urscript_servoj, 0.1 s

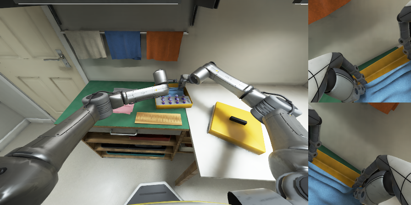R joints 53 53 -43 81 -131 55 -140, 773 -257 74, 17 10 -98, 99 -2 17, 0, tips 18 48 132, 26 60 136, 6 59 135, -11 53 131. L joints 70 13 -69 74 24 -71 83, 773 -109 74, 17 -10 -98, -99 -1 -17, 0, tips 19 -52 131, 27 -62 136, 5 -58 134, -11 -54 132. Torso joints 665. Base. Head -4 45. Camera 138 -7 565, 70 -4 -72, -6 -100 0
servoj([0.9208, 0.9278, -0.7466, 1.4181, -2.2928, 0.9557, -2.4489]) # right
rq_move(255) # right
set_thumb([0.018, 0.048, 0.132]) # right
set_index([0.026, 0.060, 0.136]) # right
set_middle([0.006, 0.059, 0.135]) # right
set_ring([-0.011, 0.053, 0.131]) # right
servoj([1.2192, 0.2322, -1.2126, 1.2935, 0.4246, -1.2408, 1.4440]) # left
rq_move(255) # left
set_thumb([0.019, -0.052, 0.131]) # left
set_index([0.027, -0.062, 0.136]) # left
set_middle([0.005, -0.058, 0.134]) # left
set_ring([-0.011, -0.054, 0.132]) # left
set_torso([0.665])
set_base([0.000, 0.000, 0.0000])
set_head([-0.0640, 0.7923])

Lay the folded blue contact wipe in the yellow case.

servoj([0.9202, 0.9033, -0.7532, 1.3689, -2.3077, 0.9131, -2.4660]) # right
set_thumb([0.018, 0.058, 0.129]) # right
set_index([0.023, 0.049, 0.132]) # right
set_middle([0.006, 0.055, 0.134]) # right
set_ring([-0.011, 0.054, 0.131]) # right
servoj([1.2151, 0.2153, -1.2220, 1.2328, 0.4040, -1.1904, 1.4406]) # left
set_thumb([0.021, -0.074, 0.118]) # left
set_index([0.022, -0.042, 0.127]) # left
set_middle([0.005, -0.049, 0.130]) # left
